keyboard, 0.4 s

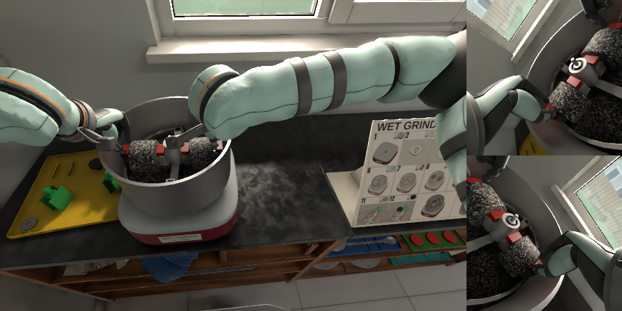R -41 316 321, 2 100 9, -25 -8 96, 7, tips 13 25 105, 13 53 105, 5 37 63. L -230 316 305, -3 100 7, -9 7 -99, 7, tips 13 -25 104, 13 -54 105, 6 -36 63. Base. Camera 561, 1 75 66, 100 -1 0

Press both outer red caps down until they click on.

R> d12 f16 s3 i3 e2 l4 x1 L> a12 f15 s6 i3 q2 j5
